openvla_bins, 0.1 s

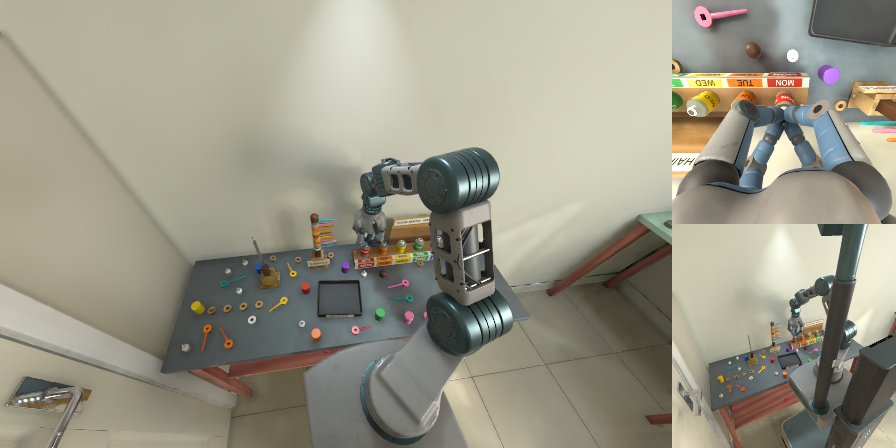R 112 61 861, 0 68 73, -79 -45 41, 4, tips 0 -12 156, 12 0 156, 0 12 156, -11 0 157. Base. Camera 788, 0 -68 -73

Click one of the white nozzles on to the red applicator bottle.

128 130 130 128 128 128 0 128 127 128 131 128 129 128 130 129 126 128 129 128 128 128
